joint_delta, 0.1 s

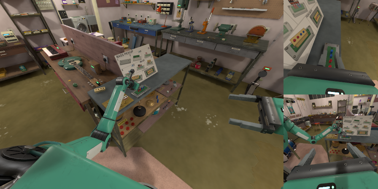R joints 26 27 10 125 -78 91 -32, 475 -199 1156, 17 95 -26, 98 -15 10, 110. L joints 31 11 1 88 -148 68 -24, 780 275 916, 74 -32 -58, -40 -91 -1, 26. Torso joints 643. Base. Camera 134 27 1446, 69 25 -68, 34 -94 0

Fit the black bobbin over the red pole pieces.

L468528538556537538491516 B500500500
